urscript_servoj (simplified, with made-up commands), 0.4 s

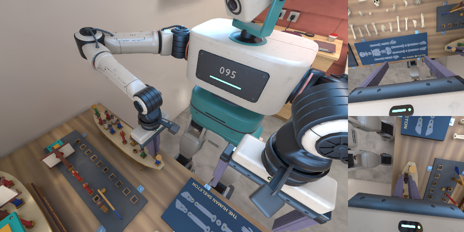R joints 96 38 -103 125 -90 80 -3, 338 -127 97, -2 -2 -100, 100 -1 -2, 15. L joints 106 48 -82 117 -71 103 -108, 371 190 266, 0 0 -100, 0 -100 0, 128. Torso joints 331. Base. Camera 560 134 644, -55 -42 -72, -63 78 3
right: servoj([1.6814, 0.6629, -1.8014, 2.1856, -1.5775, 1.4039, -0.0522])
right: rq_move(226)
left: servoj([1.8559, 0.8451, -1.4284, 2.0430, -1.2330, 1.7943, -1.8906])
left: rq_move(0)
set_torso([0.331])
set_base([0.000, 0.000, 0.0000])

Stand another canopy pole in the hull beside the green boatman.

right: servoj([1.7241, 0.6610, -1.8089, 2.1884, -1.5353, 1.4031, -0.0559])
right: rq_move(203)
left: servoj([1.8580, 0.8447, -1.4270, 2.0421, -1.2306, 1.7962, -1.8903])
set_torso([0.330])
set_base([0.000, 0.000, -0.0002])
